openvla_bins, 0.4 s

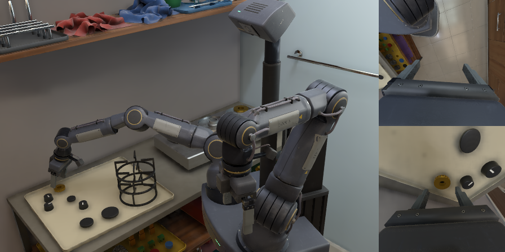R -561 232 1708, -28 82 50, -27 43 -86, 67. L 114 209 959, 5 90 44, 30 40 -86, 110. Base. Camera 1781, -5 -90 -44

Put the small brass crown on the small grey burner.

128 147 136 128 128 128 156 128 128 128 128 128 128 255 128 128 128
